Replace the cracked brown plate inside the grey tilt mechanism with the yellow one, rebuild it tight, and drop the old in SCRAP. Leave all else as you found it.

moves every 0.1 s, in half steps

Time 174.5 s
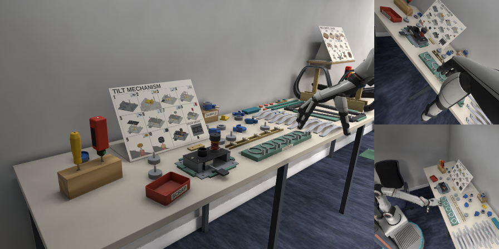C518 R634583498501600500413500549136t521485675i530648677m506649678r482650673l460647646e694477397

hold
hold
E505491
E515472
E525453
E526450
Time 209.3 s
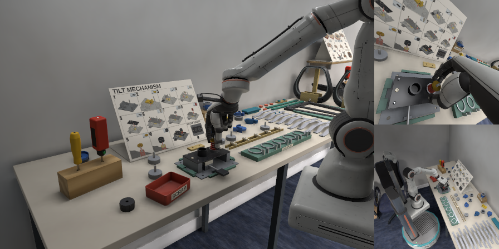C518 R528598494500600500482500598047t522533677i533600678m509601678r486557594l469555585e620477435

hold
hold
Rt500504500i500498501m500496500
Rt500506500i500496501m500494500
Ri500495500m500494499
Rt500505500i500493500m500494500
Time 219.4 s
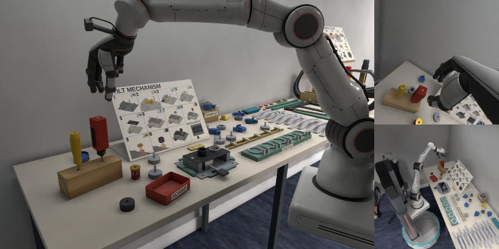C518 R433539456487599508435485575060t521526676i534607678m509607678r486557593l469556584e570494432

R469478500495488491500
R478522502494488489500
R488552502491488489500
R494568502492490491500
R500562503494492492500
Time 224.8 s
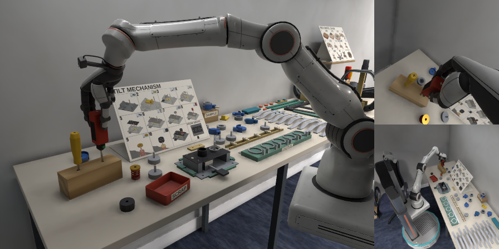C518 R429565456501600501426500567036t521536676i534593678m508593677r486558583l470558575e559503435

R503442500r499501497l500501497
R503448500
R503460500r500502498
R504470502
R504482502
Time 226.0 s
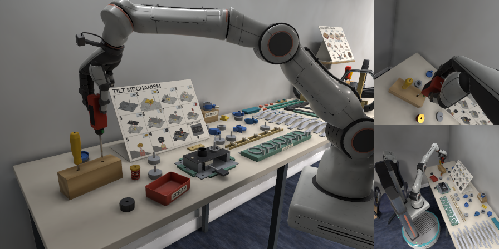C518 R430553456501600501426501567036t521536676i534593678m508593677r486560579l469559572e559503435

R557492516498506501500
R579494521498508501500
R601494529500510500500
R609494530499512498500
R615494531499514498500
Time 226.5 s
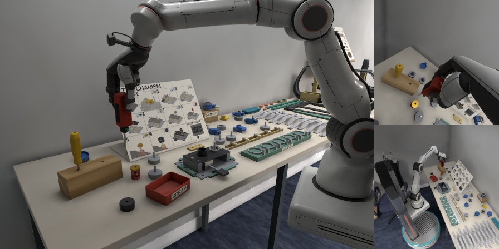C518 R451553462500600500431500573036t521536676i534593678m508593677r486560579l469559572e581487436

R619494533499514498500
R619494533500512497500
R619494533499512496500
R616496532499512496500
R614496534499514496500
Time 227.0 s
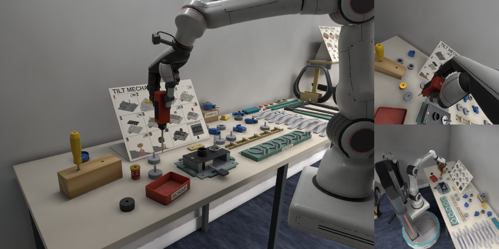C518 R483553471499600499441501580036t521536676i534593678m508593677r486560579l469559572e609478436

R606500530499512496500
R595506526500512497500
R573514521500510497500
R553520514499508496500
R526520507
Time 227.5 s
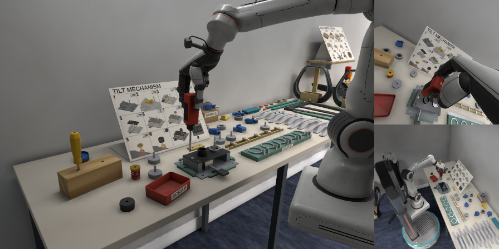C518 R505556477500600498449502586036t521536676i534593678m508593677r486560579l469559572e627477433

R508516504500502497500
R501508502
hold
hold
hold
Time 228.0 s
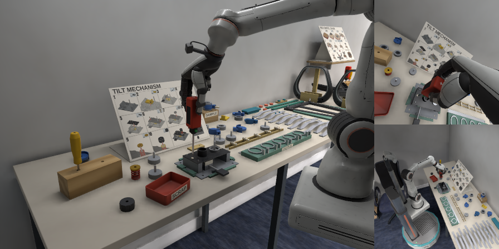C518 R506559477501600498450502586036t521536676i534593678m508593677r486560579l469559572e627477433

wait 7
R500498500
hold
hold
hold
R500500503
R500504503
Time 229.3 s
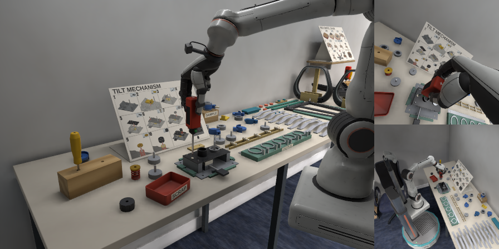C518 R506559477501600498450502586036t521536676i534593678m508593677r486560579l469559572e626477433

R500508503
R500510503
R500510503
R501510502
R503512500
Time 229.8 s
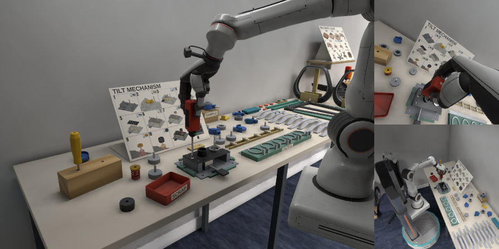C518 R506562478501600498450502586036t521537676i534593678m508593677r486560579l469559572e625477433

R503516500
R503518500
R503520500
R503520500500502500500
hold
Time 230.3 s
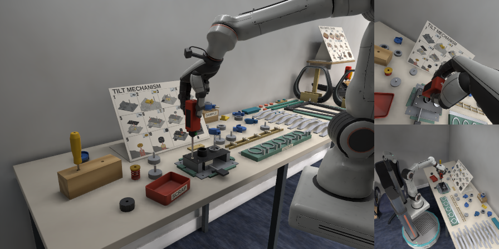C518 R505562478500600498449501586035t515537676i534591678m509595678r486560579l469559572e625477433

hold
hold
R504516499
hold
Rt516538488i497483494m498479492
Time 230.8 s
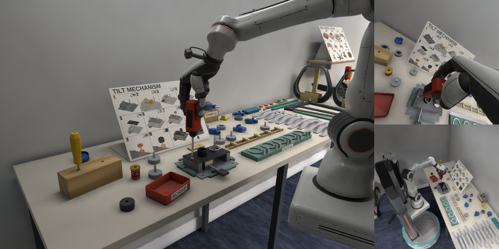C518 R505563478500600499448501586034t508537675i534588677m510596678r486560579l469559572e625477433

Rt520538488
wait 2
R506512501t521539488
R506510501
R506506501t522539488
R506500501
R503496500t523540488m498478492
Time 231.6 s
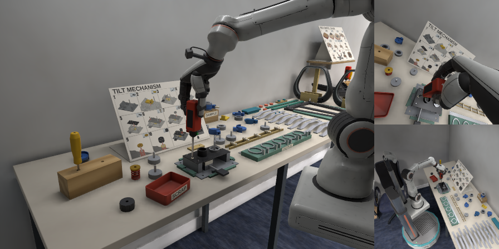C518 R505562478500600498448501585035t510536675i534588677m509596678r486560579l469559572e626477433

R503490500
R503486500t524540487
R503484500
R502480499
R502476499
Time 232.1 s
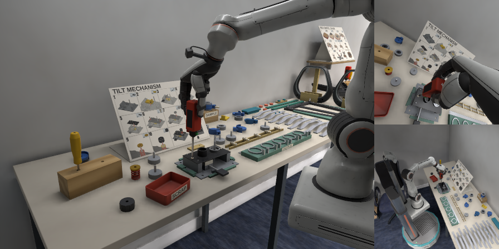C518 R506562478500600498448502585035t513536676i534589678m509596678r486560579l469559572e626477433

R500474500t512539488i497482494m499480493
R500472500
hold
R501472502
hold
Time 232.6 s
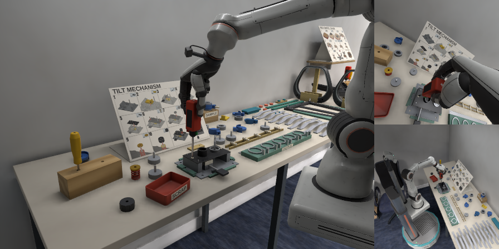C518 R505561478500600498449502586035t512537676i534590678m510596679r486560579l469559572e626477433

hold
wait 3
R501478502499500498500
R501482502
R503488500500496500500
R503492500500492500500
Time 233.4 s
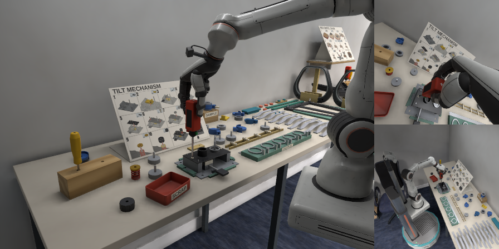C518 R505561478500600498446501584035t514537676i534590678m510596679r486560579l469559572e627477433

R503490500499490498500
R503486500499490498500
R503480500500490500500
R506486501500492497500
R503492500499494498500
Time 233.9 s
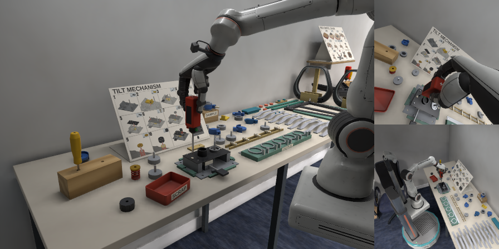C518 R505558478501600499438502579036t517536677i534591678m509595679r486560579l469559572e628477433

R503492500500496500500
R503494500500498500500t506538487
hold
R503498500
hold
hold
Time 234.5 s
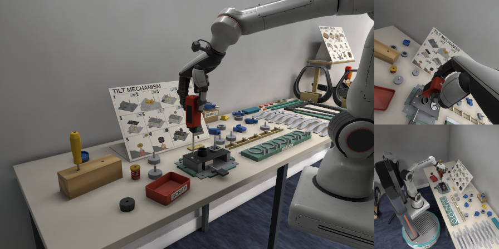C518 R506558478501600498437502578036t517536677i534591678m509595679r486560579l469559572e629477432

hold
hold
Rt505538487
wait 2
R501490494
R498482488
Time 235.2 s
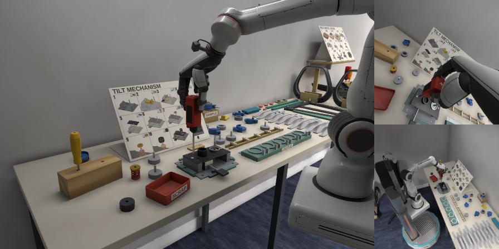C518 R506557477501600498437502578035t516536676i534591678m509595679r486560579l469559572e629477432

R495480468
R490484446500502500500
R484494423500502500500
R480504405500502500500
R480510395497502500500
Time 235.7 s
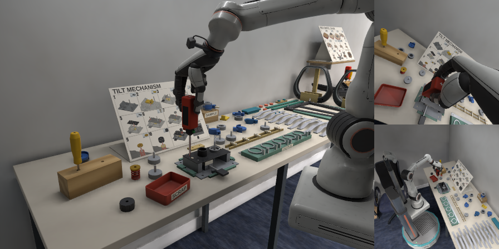C518 R502555461500600499439501579035t516536676i534591678m509595679r486560579l469559572e628477434

R478512390497502500500
R476514391497502500500
R477514392497502500500
R479514394497502500500
R479514394497504500500t505538487
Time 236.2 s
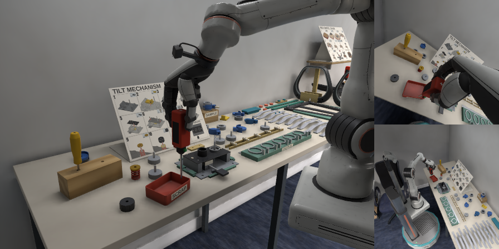C518 R495559431500600499441501581035t516536676i534591678m509595679r486560579l469559572e617477433

R477514392
R477514392497502500500
R477514392497502500500
R478518397
R482530411496502501500
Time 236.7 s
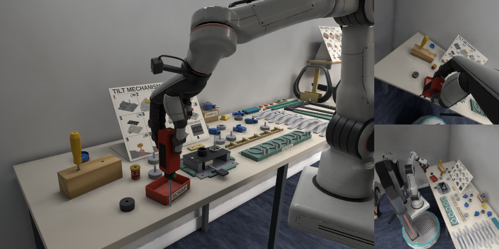C518 R489564402500600499443501582035t515537676i534591678m509595679r486560579l469559572e602480424

R487546430
R492568455498502501500
R497586477498504501500
R499600493
R501596502
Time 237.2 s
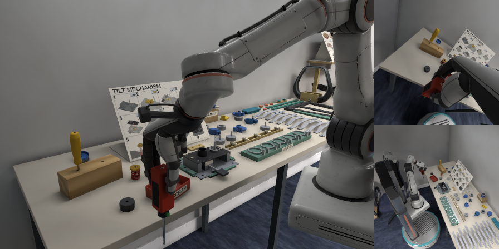C518 R486584390499600498446501584035t515537676i534591678m509595679r486560579l469559572e592484416

R504584505498502501500
R502564506498502501500
R501538504
R503520503
hold
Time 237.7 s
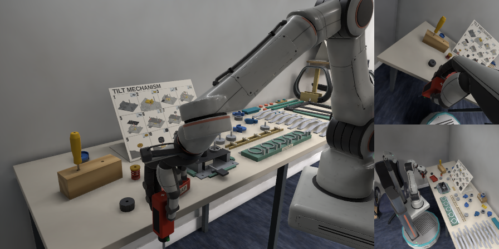C518 R486600390499600498446501584035t515537676i534591678m509595679r486560579l469559572e587487413

hold
R501496502
Rt504538487
hold
hold
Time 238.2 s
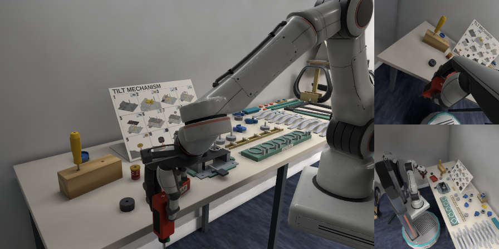C518 R486600390499600497446501584035t514537676i534591678m509595679r486560579l469559572e587487413

R501496504
R499496506
R498496507
R495496509
R492496512
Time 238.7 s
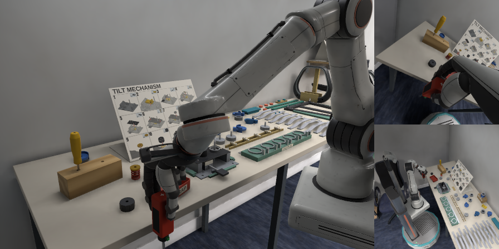C518 R485600392499600497446501584035t514537676i534591678m509595679r486560579l469559572e587487413

R491496515
R490496516t507537488m499481492
R490496516
R490496513
R493496511
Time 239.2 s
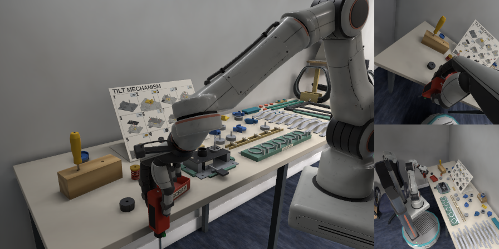C518 R482600395499600497446502584035t514537676i534591678m509595679r486560579l469559572e585488414

R495496509
hold
hold
R501496502
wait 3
R504492499
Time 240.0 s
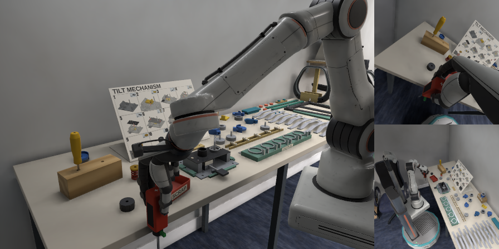C518 R481600396499600497446502584035t514537676i534591678m509595679r486560579l469559572e585488415

R506484495
R509466492
R508448491
R508424494
R507408497500502500500
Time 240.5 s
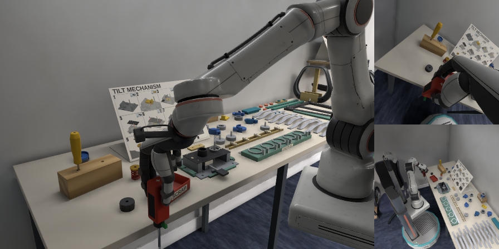C518 R483590394498600498446501584035t514537676i534591678m509595679r486560579l469559572e589485416

R505398503t508538487
R506398513
R510412535
R515432557
R523458582499502498500
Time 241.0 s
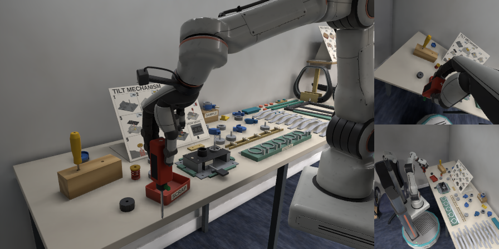C518 R485567401498600497447501585035t515537676i534591678m509595679r486560579l469559572e598481422

R526470600500502500500
R531476611
R531476611
R532478613
R531478611503502500500
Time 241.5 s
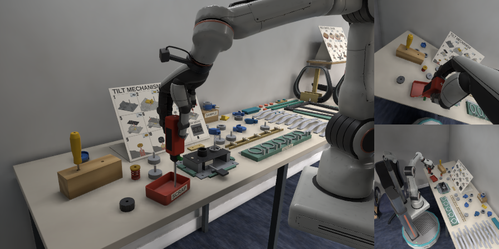C518 R493561429498600496448502585035t515537676i534591678m509595679r486560579l469559572e613478432

R532478613
R532478613
R532478613502502499500
R532478613
R529486605501504502500
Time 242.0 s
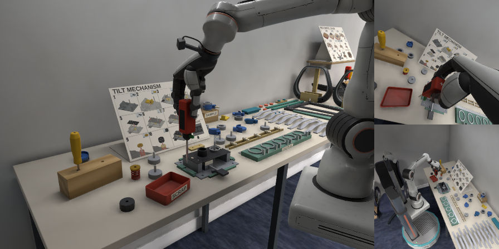C518 R501556460499600496449503586035t515537676i534591678m509595679r486560579l469559572e625477434

R527492597
R522504575
R516514551
R508518529
R503514510
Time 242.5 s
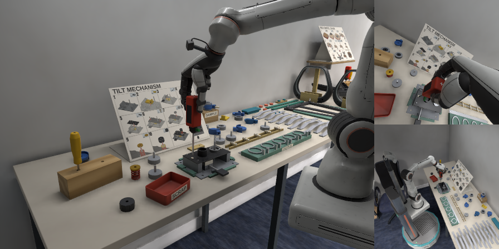C518 R506558477498600496450503586035t515537676i534591678m509595679r486560579l469559572e627477433

R501506502
R500500500
hold
hold
hold
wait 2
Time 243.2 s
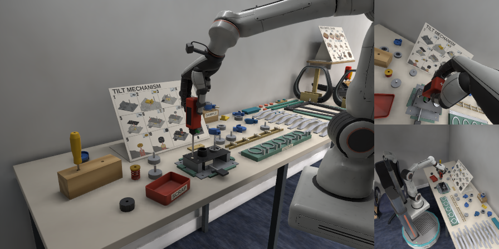C518 R506559478498600497450502587035t515537676i534591678m509595679r486560579l469559572e627477433

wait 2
R501500502
R501504504
R501508504
R501508504
R501510502
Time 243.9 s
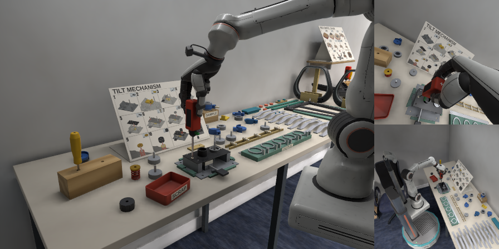C518 R505562478498600497450502587035t515537676i534591678m509595679r486560579l469559572e626477433

R501510502
R503514500
R503518500
R503520500
R503520500
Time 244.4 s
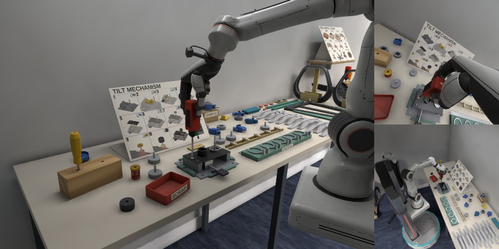C518 R505562479498600497450501587035t518537676i533592678m509594678r486560579l469559572e626477433

Rt508538487
hold
hold
Rt499538488
hold
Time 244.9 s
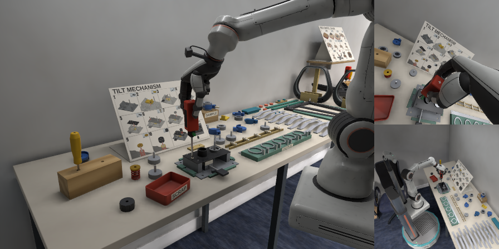C518 R505562478498600497451501587035t526536676i533594679m509592677r486560579l469559572e626477433

hold
R506518501
hold
hold
hold
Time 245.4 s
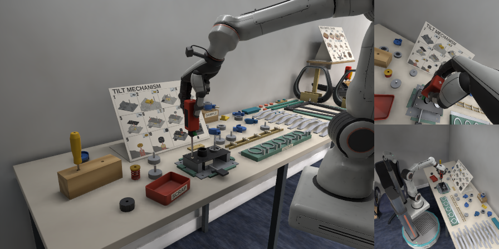C518 R505562478498600497450501587035t524537676i534594679m509593677r486560579l469559572e626477433

hold
hold
R503518500
hold
hold
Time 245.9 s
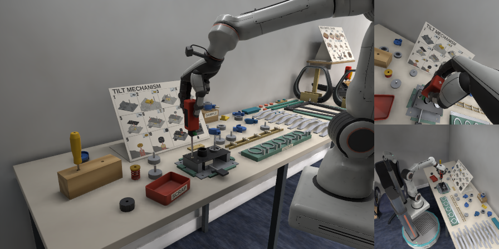C518 R505562479498600497450501586035t524537676i534594679m509593677r486560579l469559572e626477433

R506518501
hold
hold
hold
R503518500
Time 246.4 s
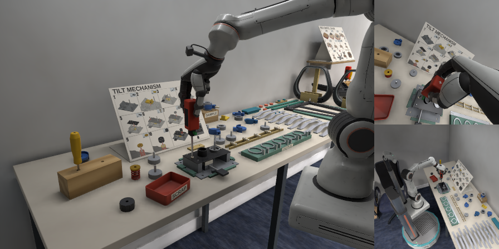C518 R505561479498600497450501586035t524537676i534594679m509593677r486560579l469559572e626477433

hold
hold
hold
hold
R506520501
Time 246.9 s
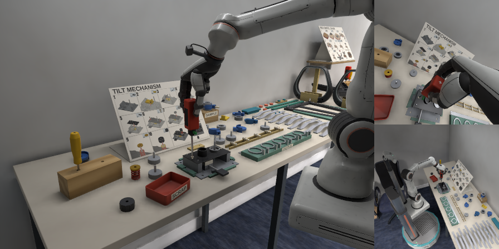C518 R505561479498600497450501586035t524537676i534594679m509593677r486560579l469559572e626477433

hold
hold
R503520500
hold
R504518499
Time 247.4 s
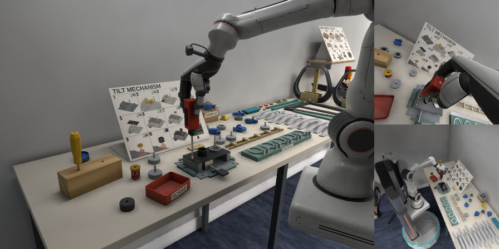C518 R505561479498600497450501586035t524537676i534594679m509593677r486560579l469559572e626477433

R504516499
R503514500
R503510500
R504504502
R503500500
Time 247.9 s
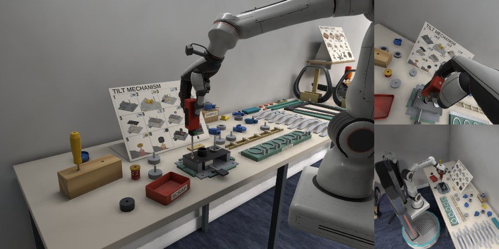C518 R505561479498600497450502587036t523536676i534593679m509593678r486560579l469559572e626477433

R503496500
R503494500
R501492502
R501490502
hold
